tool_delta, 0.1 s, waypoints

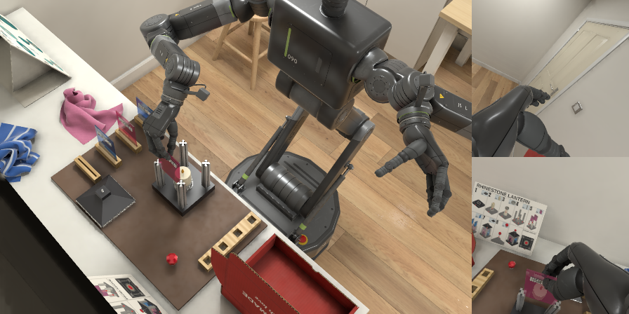R -119 1144 751, 16 92 -36, -75 -12 -65, 0, tips 14 40 123, 23 52 125, 6 53 126, -9 40 60, -20 37 57. L 370 832 481, -60 19 -77, -79 -4 61, 96, tips 15 12 123, 21 -106 124, 4 -106 125, -13 -107 122, -28 -104 102. Base. Camera 2205, 5 84 55, 100 -5 0

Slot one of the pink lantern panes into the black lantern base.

R479494536502497499500t503520491i498488495m499490495r500500500l501500500 L500501500500500500500 B500500500
